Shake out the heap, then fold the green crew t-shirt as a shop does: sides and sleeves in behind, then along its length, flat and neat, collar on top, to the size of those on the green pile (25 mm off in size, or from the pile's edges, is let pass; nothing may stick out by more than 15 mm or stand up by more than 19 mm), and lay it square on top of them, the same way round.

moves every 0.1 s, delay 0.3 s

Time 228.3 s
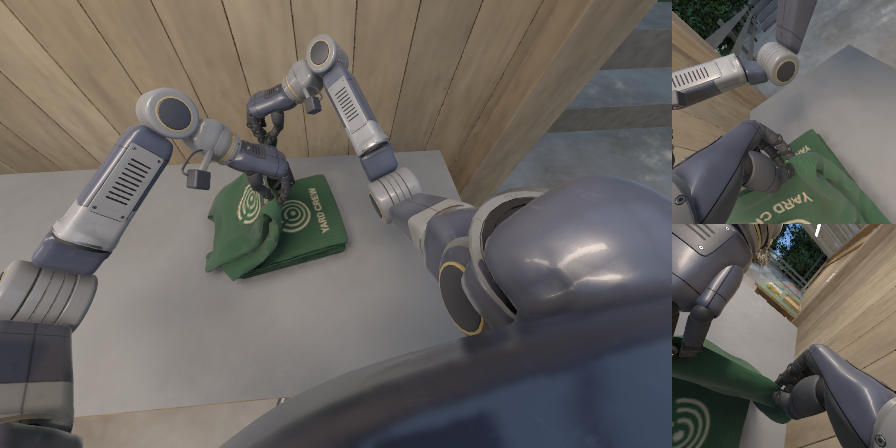C559 R457604379473596498404473490002t516535624i522551626m501551626r487548622l472549609e531598329 L469606337499600500403499475002t515462624i525446625m503444625r487449622l472449609e404581273 E472558

R515516503 L515516502500500503500
R515516503500500502500 L514515502500500502500
R514517503500500502500 L513516503499500502500
R514518503500500502500 L514516502499500503500
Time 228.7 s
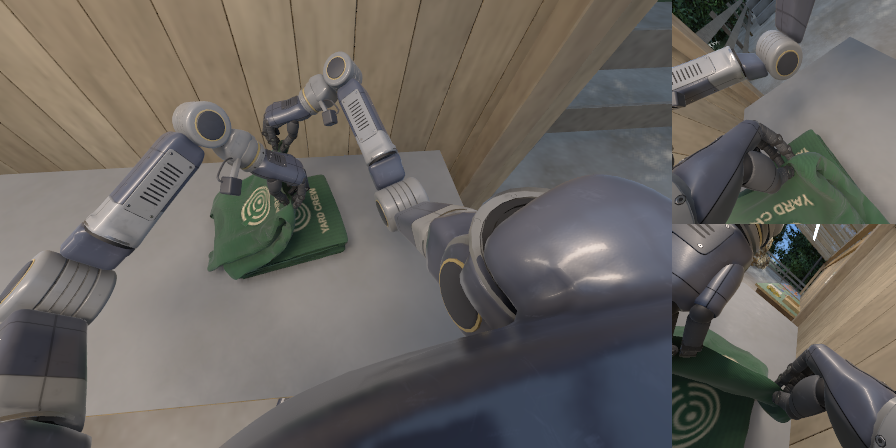C559 R464612381471596497405471490002t516535624i522551626m501551626r487548622l472549609e535602327 L476614339495600498403495475002t515463624i525446625m503444625r488449622l472449609e408582276 E472558

R514518502500500502500 L514517502500500503500
R514517502500500502500 L513517502500500502500
R513518502500500502500 L513517502500500502500
R512518503500500502500 L513516502500500503500
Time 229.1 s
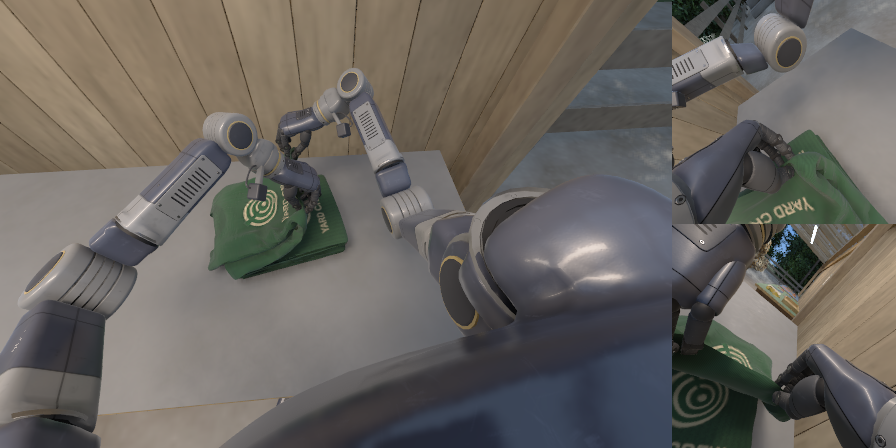C559 R470620383468595497406468490002t516535624i522551626m501551626r487548622l472549609e538605324 L482621340491600497404491475002t515463624i525446625m503444625r488449622l472449609e414583279 E472558

R513518502500500502500 L512516502499500503500e513498507
R513518502500500503500 L512517502500500502500
R512518502500500503500 L512517502500500502500
R511516502500500502500 L511515501500500502500
